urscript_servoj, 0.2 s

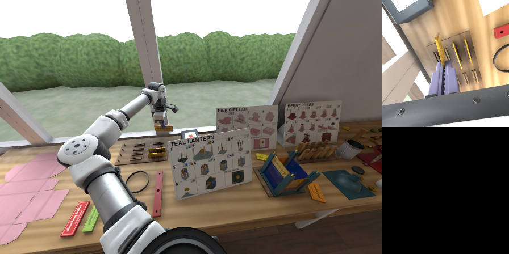R joints -48 97 85 80 86 93 66, 839 76 219, 6 0 -100, -99 14 -6, 2. Torso joints 673. Base. Head -7 39. Camera 255 -10 676, 77 -9 -63, -12 -99 0
servoj([-0.8333, 1.6968, 1.4882, 1.3942, 1.4929, 1.6211, 1.1443])
rq_move(251)
set_torso([0.673])
set_base([0.000, 0.000, 0.0000])
set_head([-0.1219, 0.6794])

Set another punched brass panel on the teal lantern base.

servoj([-0.8099, 1.7336, 1.4492, 1.4827, 1.4508, 1.6524, 1.1375])
rq_move(255)
set_base([0.000, 0.000, -0.0001])
set_head([-0.1237, 0.6792])
